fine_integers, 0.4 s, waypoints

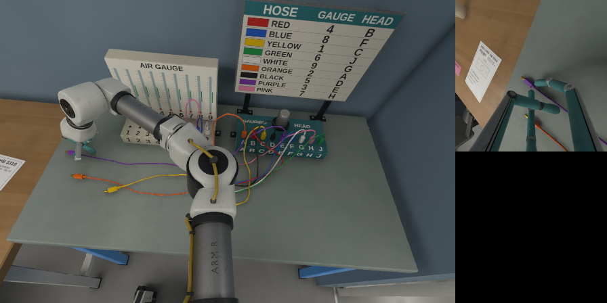R 611 300 31, 5 51 -86, -10 -85 -51, 43, tips 0 53 154, 13 8 200, -13 8 199. Base. Camera 236 -191 692, 54 -1 -84, 7 -100 6
61136,30018,3133,-26018,1470,-341,4332,0,5350,15403,1333,790,19977,-1295,792,19942,0,0,0

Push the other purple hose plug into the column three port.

60790,30690,1318,-25998,1622,-372,4338,0,5358,15391,1330,782,19981,-1291,787,19946,-3,-9,0
